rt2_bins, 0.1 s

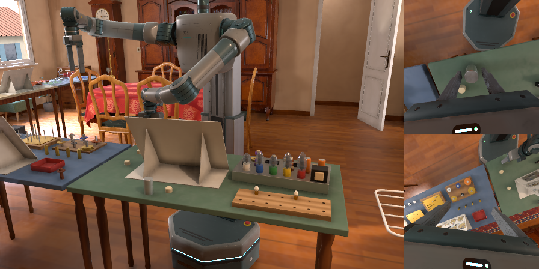R 519 -462 1236, 0 0 -100, 26 97 0, 128. L 319 -165 842, -1 0 -100, -22 98 0, 61. Base. Camera 1523 1029 1394, -78 -56 -29, -58 81 -2

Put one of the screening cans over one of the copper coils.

0 128 128 128 128 128 128 0 128 128 128 128 128 128 133 128 128 128
